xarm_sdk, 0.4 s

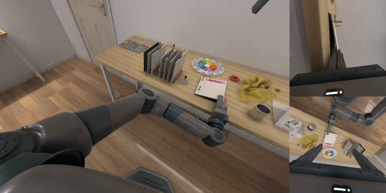R 555 -199 435, 27 18 -94, -3 98 18, 128. L 650 -249 27, 98 -20 0, 3 14 99, 3. Base. Head 19 49. Camera 129 23 511, 62 21 -76, 32 -95 0
right.set_servo_cartesian([554.8, -199.3, 435.2, 169.1, 15.8, 178.8])
right.set_gripper_position(850)
left.set_servo_cartesian([650.1, -248.7, 27.0, 90.1, 8.2, 78.3])
left.set_gripper_position(21)
base.move(0.0, 0.0, 0.0)
head.move(18.9, 49.0)

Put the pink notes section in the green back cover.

right.set_servo_cartesian([554.7, -199.2, 435.2, 169.1, 15.8, 178.8])
left.set_servo_cartesian([650.4, -248.0, 31.9, 90.0, 10.3, 78.3])
left.set_gripper_position(0)
base.move(0.2, 0.0, 0.0)
